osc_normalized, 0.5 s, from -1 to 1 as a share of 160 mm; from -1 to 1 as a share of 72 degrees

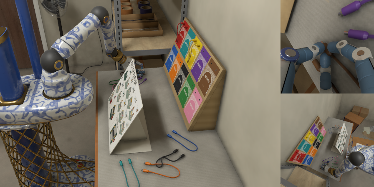R 528 353 14, 74 -1 -67, -67 1 -74, 9, tips 0 -13 147, 11 3 146, -11 2 146. Base. Camera 334 -1228 963, 10 81 -57, 99 -12 -1

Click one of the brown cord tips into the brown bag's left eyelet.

[0.000, 0.000, 0.000, 0.000, 0.000, 0.000, 1.00, 0.000, 0.000, 0.000, 0.000, 0.000, 0.000, 0.006, -0.005, 0.005, 0.000, 0.000, 0.000]
